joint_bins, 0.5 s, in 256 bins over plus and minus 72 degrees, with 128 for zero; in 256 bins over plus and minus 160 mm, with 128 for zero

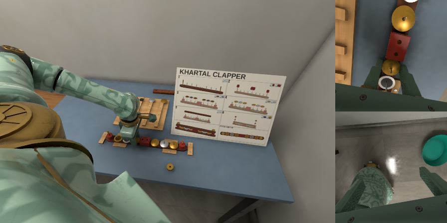R joints 34 -5 116 116 115 120 63, 47 -493 764, -1 0 -100, -72 -69 1, 110. L joints 80 86 -114 122 84 -68 7, 291 411 848, 1 1 -100, -82 -57 -1, 35. Torso joints 363. Base. Head 43 46. Camera 116 55 1401, 51 48 -72, 68 -73 0

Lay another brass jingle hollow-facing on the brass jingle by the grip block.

128 128 128 128 128 128 128 255 128 128 128 128 128 128 128 111 128 128 128 128 128 128
